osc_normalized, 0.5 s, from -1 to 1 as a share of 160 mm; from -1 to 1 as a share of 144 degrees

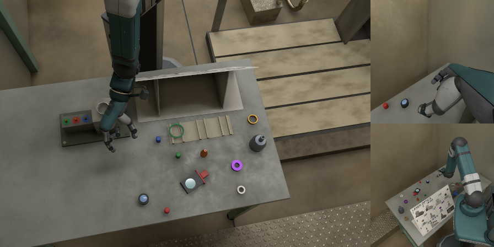R 337 -489 230, 59 -14 -79, -22 -97 0, 41, tips 15 8 124, 15 85 126, 6 43 74. Base. Camera 647 -678 1296, -18 32 -93, 75 65 8

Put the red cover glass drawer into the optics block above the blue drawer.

[0.645, 0.243, -0.502, 0.003, 0.006, 0.079, 0.15, 0.000, 0.000, 0.000, 0.000, 0.000, 0.000, 0.000, 0.000, 0.000, 0.000, 0.000, 0.000]
